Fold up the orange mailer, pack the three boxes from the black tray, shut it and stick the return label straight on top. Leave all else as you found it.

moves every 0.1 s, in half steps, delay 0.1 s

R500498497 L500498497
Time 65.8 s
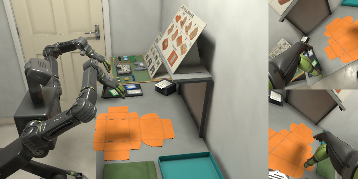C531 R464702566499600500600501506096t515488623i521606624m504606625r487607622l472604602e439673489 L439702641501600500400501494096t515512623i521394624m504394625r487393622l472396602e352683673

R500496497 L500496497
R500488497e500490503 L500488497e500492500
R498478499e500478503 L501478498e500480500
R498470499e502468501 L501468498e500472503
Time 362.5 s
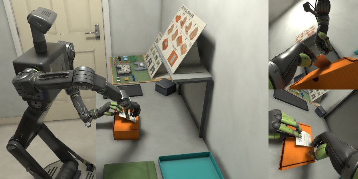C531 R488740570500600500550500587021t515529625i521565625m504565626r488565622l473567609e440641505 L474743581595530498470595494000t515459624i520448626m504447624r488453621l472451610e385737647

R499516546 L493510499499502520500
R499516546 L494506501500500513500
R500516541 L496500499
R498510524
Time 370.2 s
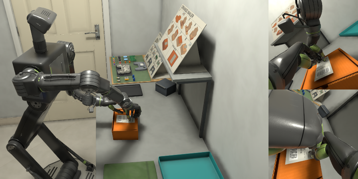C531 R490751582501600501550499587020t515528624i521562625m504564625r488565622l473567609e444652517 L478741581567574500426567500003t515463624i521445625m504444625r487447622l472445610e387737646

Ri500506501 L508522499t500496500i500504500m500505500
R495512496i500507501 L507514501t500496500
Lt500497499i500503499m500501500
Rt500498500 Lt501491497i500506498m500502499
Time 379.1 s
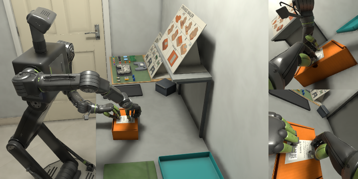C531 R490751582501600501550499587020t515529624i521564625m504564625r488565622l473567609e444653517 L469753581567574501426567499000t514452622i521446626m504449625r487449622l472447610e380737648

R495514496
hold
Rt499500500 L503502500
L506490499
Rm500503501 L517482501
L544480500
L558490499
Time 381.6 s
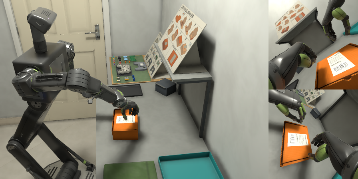C531 R486734561506600508555490583043t515518624i521576625m504576625r488576622l472578610e435639495 L475736600569573498427569502005t515460623i521442626m504439626r487440622l472438610e382732663

R470476408513510490500t501496500i500504500m500504500r500504500l500505500 L500482588498508496500t500507501i500496500m500499499r500497500l501496499e493432600
R470474408515510491500t501486500i500514500m500514500r500514500l501509499 L499482587499506494500t500515500i500486499m500487499r500485500l500487500e489424595
R471476409514510493500t500496500i500503500m500503500r500504500l500503500 L497484586501506496500t500503500i500497499m500496500r500496500l500495500
R473476410512510492500t500485500i500514500m500514500r500514499l500512496 L498482584501506496500t500513500i500487500m500486500r500487500l500486500
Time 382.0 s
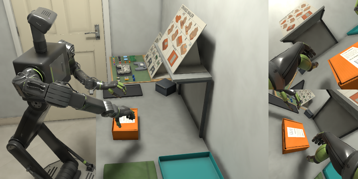C531 R481729543513598516559479578060t515510625i521585626m504585626r487585622l473587609e420641471 L476733617571570493430571506026t515474625i521432626m504433625r487432622l473431609e381717686

R473480416512510492500t500484499i500513500m500515500r500513499l499513494 L500482585499506494500t500503500i500497500m500496500r500497500l500495500
R484486448 L500482585499506494500t500515500i500486500m500486500r500488500l500486499e481404557
R494494482i500506499r500507500 L499484580501506496500t500523500i500478500m500480501r501483500l500482496
R500498500500500500500r500504500 L501490550500504497500t500527499i500477500m500477501r500478500l500479494
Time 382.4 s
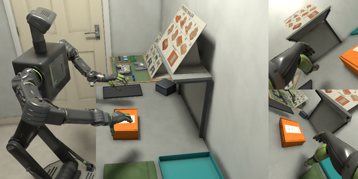C531 R476725525520595523563470572096t515490624i521602625m504603626r487602621l472600605e402650455 L475728637573567488433574511054t515487625i521418626m504419625r487419622l472415609e377696701

L500498518m500481499r500483499
Li500493499m500490499r500489499l500493497
L498498499r500493499
Lr500496500
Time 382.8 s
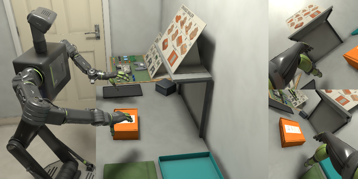C531 R477725526520595523563470572096t515490624i521604625m504604626r487605621l472601604e401650455 L476728642573567487434574511096t515510624i521398625m504397625r487399622l472398604e375690704

hold
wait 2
R499498502 L497498500
R500500503
hold
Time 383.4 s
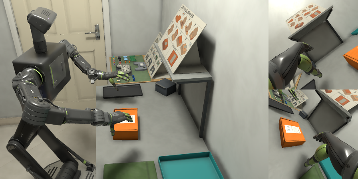C531 R477725526520595523563470572096t515490624i521604625m504604626r487605621l472601604e402650455 L476728642573567488434574511096t515510624i521397625m504396626r487395622l472398604e374690703

hold
hold
hold
hold
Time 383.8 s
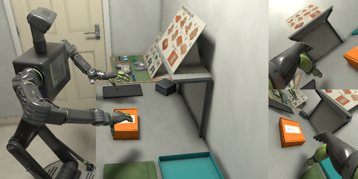C531 R477725526520595523563470572096t515490624i521604625m504604626r487605621l472601604e402650455 L476728642573567487434574511096t515510624i521397625m504396626r487395622l472398604e374690703

hold
hold
hold
hold
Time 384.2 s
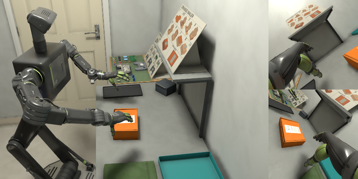C531 R477725526520595523563470572096t515490624i521604625m504604626r487605621l472601604e402650455 L476728642573567488434574511096t515510624i521397625m504396626r487395622l472398604e374690703

done
